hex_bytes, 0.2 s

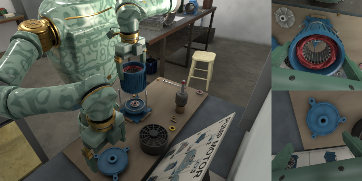R -101 430 301, -1 100 0, 58 1 82, 110. L -30 323 586, 1 100 0, 71 0 71, 107. Base. Camera 553, -3 58 81, 100 5 0

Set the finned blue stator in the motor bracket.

8008008008008008000008007EFA06800800800209800800800
